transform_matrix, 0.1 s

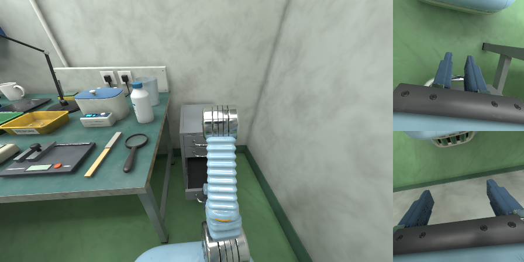R 311 24 860, 0 0 -100, 0 100 0, 94. L 61 406 372, -21 -29 -93, -98 6 20, 24. Camera -23 89 1082, 6 81 -58, 100 -7 0
right matrix: -1.000 0.000 -0.002 0.311 0.000 1.000 -0.001 0.024 0.002 -0.001 -1.000 0.860; gripper: 0.094
left matrix: 0.000 -0.978 -0.210 0.061 -0.955 0.062 -0.289 0.406 0.296 0.201 -0.934 0.372; gripper: 0.024

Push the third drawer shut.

left matrix: 0.000 -0.978 -0.209 0.061 -0.965 0.055 -0.258 0.418 0.263 0.201 -0.943 0.366
